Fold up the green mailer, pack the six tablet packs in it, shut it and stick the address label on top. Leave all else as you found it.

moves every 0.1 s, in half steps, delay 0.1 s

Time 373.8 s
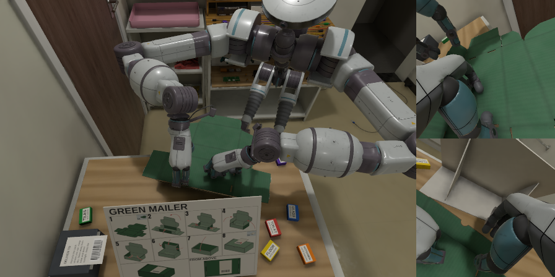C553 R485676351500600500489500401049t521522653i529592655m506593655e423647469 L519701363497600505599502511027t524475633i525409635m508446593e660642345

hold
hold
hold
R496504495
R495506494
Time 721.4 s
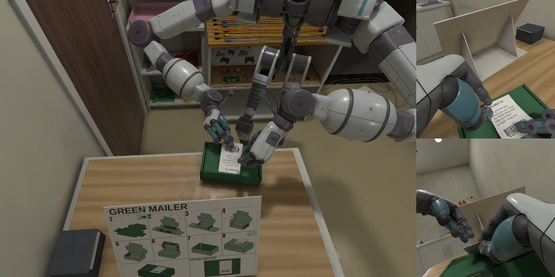C553 R524676379553529420444442441000t522550652i528563655m508556579e432646512 L531671360460591513530500595000t520458651i527437655m509445580e677629361

L465528505t504473491i505527487m500500502e464522494
L481514502i502522489m500499499
L494504502t502487495i499514493m500500496
Lt504494498i503507497m500500497
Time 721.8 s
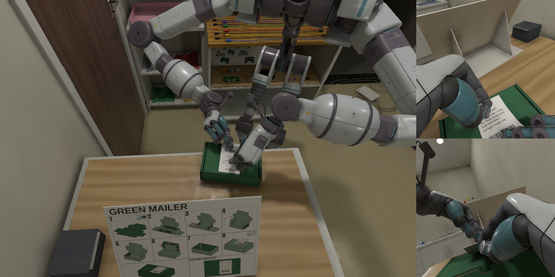C553 R524677380553529420444441441000t522550652i528563655m508556579e432647512 L526674361460591513530500595000t517452650i526441653m509445580e671632360

Lt503502500i502500500m500500497
Lt503508501i502494502m500499497
Li500494502m500499500
Lt501505501m500500504
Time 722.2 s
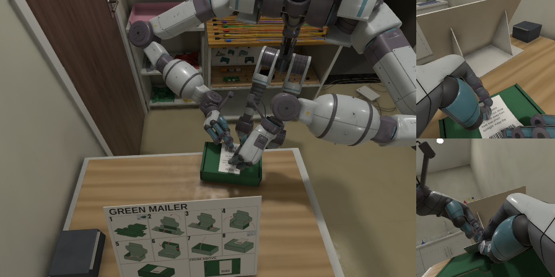C553 R524677380553529420444441441000t522550652i528563655m508556579e432647512 L527675361460591513530500595000t520459650i528436655m509444577e672632360

R502500499 Lt501490498i501511496m500501506
Lt503477493i503523490
Lt504474491i504526487m499500500
Lt504481493i505518491m500500496
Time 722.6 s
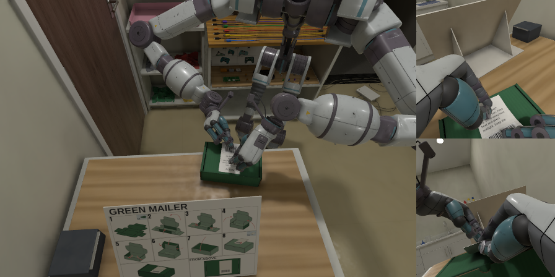C553 R524677380553529420444441441000t522550652i528563655m508556579e432647512 L527675361459591513530500595000t519453650i526441653m509445582e672632360

Lt503489496i504511495
Lt503497499i503503499m500500497
Rt510523490i502474487 L500512500t502505501i501496501m500499497
Rt511525489i503472486 L500528500t500508501i496493502m500499499
